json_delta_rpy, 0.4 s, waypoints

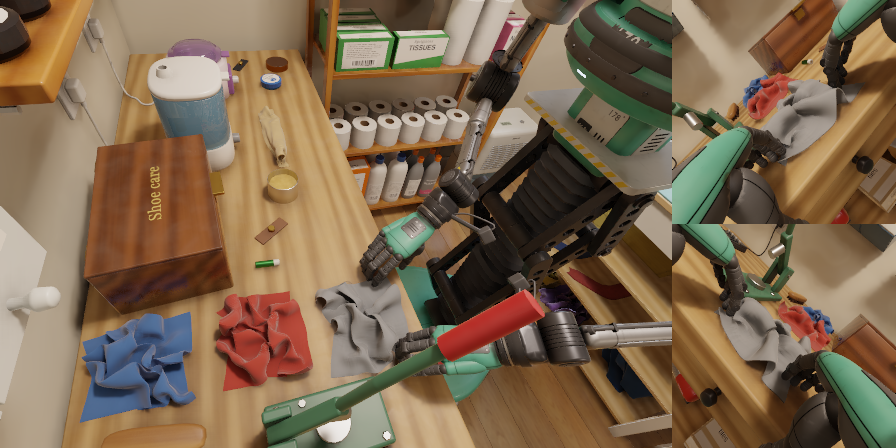R 380 54 4, 23 8 -97, 91 34 24, 78, tips 15 0 124, 21 93 125, 4 94 126, -13 94 122, -27 95 107. L 379 231 3, 23 -8 -97, -91 33 -24, 79, tips 15 0 124, 21 -95 125, 4 -93 126, -13 -93 122, -27 -94 107. Base. Camera 647 362 614, -24 -58 -78, -96 27 10

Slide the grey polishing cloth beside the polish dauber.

{"right": {"position": {"x": -5.7, "y": -29.9, "z": -1.6}, "rotation": {"roll": 0.0, "pitch": 0.2, "yaw": -0.1}, "grip": 0.81, "thumb": {"thumb_x": 0.1, "thumb_y": 0.3, "thumb_z": 0.0}, "index": {"index_x": 0.1, "index_y": -0.1, "index_z": 0.0}, "middle": {"middle_x": -0.1, "middle_y": -1.0, "middle_z": 0.2}, "ring": {"ring_x": 0.0, "ring_y": 0.2, "ring_z": 0.0}, "little": {"little_x": 0.0, "little_y": 0.3, "little_z": 0.1}}, "left": {"position": {"x": -6.0, "y": 0.1, "z": -0.8}, "rotation": {"roll": 0.1, "pitch": 0.4, "yaw": 0.0}, "grip": 0.80, "thumb": {"thumb_x": 0.1, "thumb_y": 0.2, "thumb_z": 0.0}, "index": {"index_x": 0.0, "index_y": 2.6, "index_z": 0.3}, "middle": {"middle_x": 0.1, "middle_y": 0.2, "middle_z": 0.0}, "ring": {"ring_x": 0.0, "ring_y": -0.2, "ring_z": 0.0}, "little": {"little_x": -0.2, "little_y": -1.2, "little_z": -0.5}}, "base": {"forward": 0.0, "left": -0.1, "turn_left": 0.0}}
